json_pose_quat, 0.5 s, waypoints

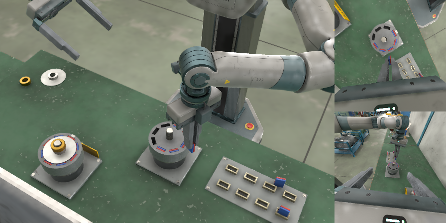R 628 -99 319, -4 86 -51, 100 1 -5, 128. L 666 243 157, 0 0 -100, -93 35 0, 9. Camera 1182 503 936, -55 -36 -75, -55 84 0
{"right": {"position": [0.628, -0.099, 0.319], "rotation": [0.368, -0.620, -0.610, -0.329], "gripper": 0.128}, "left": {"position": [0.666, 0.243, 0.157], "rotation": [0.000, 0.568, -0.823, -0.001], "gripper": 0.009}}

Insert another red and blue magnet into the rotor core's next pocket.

{"right": {"rotation": [0.368, -0.619, -0.610, -0.330]}, "left": {"position": [0.683, 0.137, 0.159], "rotation": [-0.002, 0.413, -0.911, 0.000], "gripper": 0.000}}
